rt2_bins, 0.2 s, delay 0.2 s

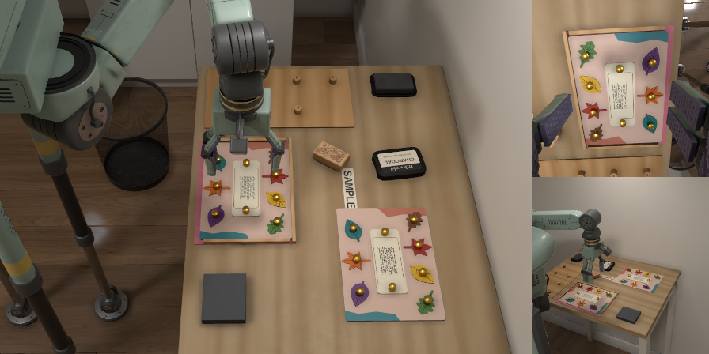R 516 -80 141, 0 1 -100, -100 5 0, 89. Base. Camera 547 -791 1016, 0 61 -79, 100 0 0

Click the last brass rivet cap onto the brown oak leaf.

0 128 128 128 128 128 128 64 128 128 128
